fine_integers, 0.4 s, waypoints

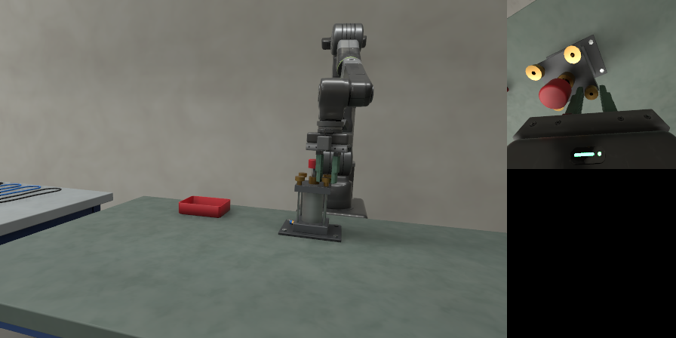R 454 -8 165, 0 0 -100, 30 95 0, 30. Base. Camera 1301 32 300, -95 -28 -14, -28 96 3
45371,-837,16504,-4717,-31026,22,3003,0,0,0

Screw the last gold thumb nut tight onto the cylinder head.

45365,-820,16454,-4694,-31029,17,3,-18,-14,0
